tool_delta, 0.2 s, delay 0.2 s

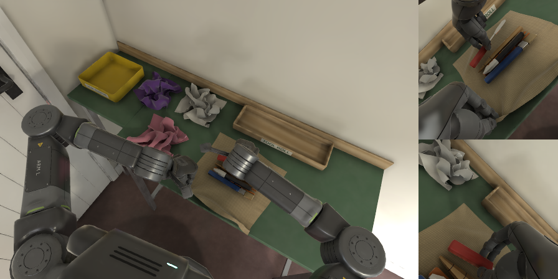R 122 738 369, -1 100 -2, 36 2 93, 13, tips 15 33 124, 24 61 126, 6 62 125, -10 41 57, -21 41 52. L -50 737 285, -9 98 -16, -68 -18 -71, 0, tips 17 -48 123, 25 -54 127, 5 -41 121, -10 -43 56, -22 -42 51. Base. Camera 775, 3 85 52, 100 -4 0

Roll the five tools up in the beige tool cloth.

R497471490506500515487t501511497i499493498m499495498r500502499l500501499 L500500500500500500500t500484492i496515494m500503498r500500500l500500500
